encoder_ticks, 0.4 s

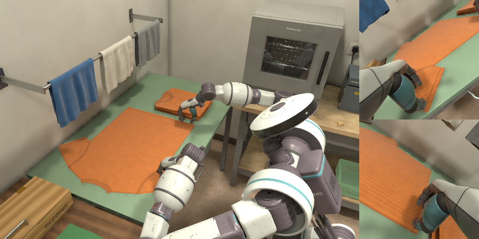R joints 86 73 -46 110 -117 66 -149, 744 -437 849, 1 0 -100, 100 5 1, 40, tips 21 28 153, 30 88 155, 6 89 154. L joints 98 40 -64 137 42 -105 76, 592 47 846, 0 0 -100, -100 5 0, 40, tips 21 -27 153, 30 -88 155, 6 -88 154. Torso joints 286. Base. Camera 88 980 1938, 37 -73 -57, -89 -46 1
3024,2883,1529,3298,718,2801,357,40,21,28,153,30,88,155,6,89,154,3163,2498,1314,3607,2524,855,2913,40,21,-27,153,30,-88,155,6,-88,154,286,0,0,2048

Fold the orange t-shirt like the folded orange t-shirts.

3001,2891,1523,3299,708,2771,361,41,22,27,153,30,88,154,6,89,154,3145,2504,1297,3604,2495,874,2913,40,21,-27,153,30,-88,155,6,-89,154,286,0,0,2048
